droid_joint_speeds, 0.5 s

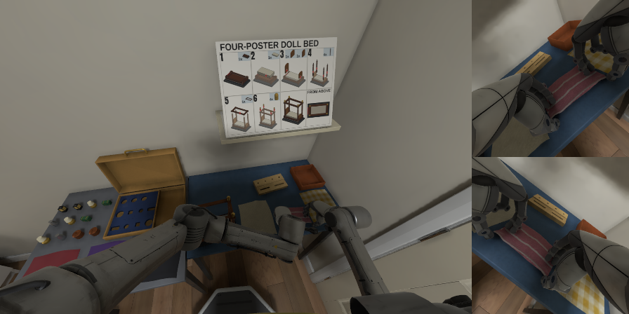R joints -12 22 2 112 33 -66 -10, 441 -389 24, -7 7 -100, 97 23 -5, 33, tips 15 26 134, 26 75 136, 7 75 135, -11 43 71. L joints 48 -8 -98 75 12 -78 109, 429 -252 23, -6 -8 -100, -100 7 5, 32, tips 15 -26 134, 26 -75 135, 6 -75 135, -11 -43 72. Torso joints 862. Base. Head -4 45. Camera 135 -9 783, 70 -5 -71, -7 -100 0

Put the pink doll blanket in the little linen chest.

[-0.04, 0.03, -0.01, 0.05, 0.01, -0.10, 0.04, 0.68, 0.000, 0.000, 0.000, 0.000, 0.000, 0.000, 0.000, 0.000, 0.000, 0.000, 0.000, 0.000, -0.03, 0.01, 0.02, 0.07, 0.05, -0.03, -0.01, 0.69, 0.000, 0.000, 0.000, 0.000, 0.000, 0.000, 0.000, 0.000, 0.000, 0.000, 0.000, 0.000, 0.000, 0.000, 0.000, 0.000, 0.00, 0.00]
